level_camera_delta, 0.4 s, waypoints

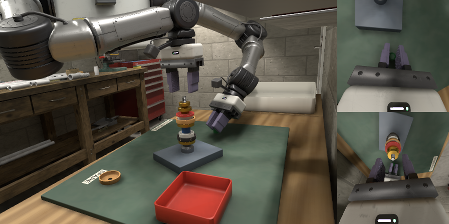R 31 94 614, 0 100 0, -84 0 54, 44. L 126 240 723, -61 71 -35, -50 0 87, 18. Base. Camera 306, -2 25 97, 100 8 0

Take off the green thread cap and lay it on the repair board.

R500528500500500500491 L500524499500500500482 B500500500
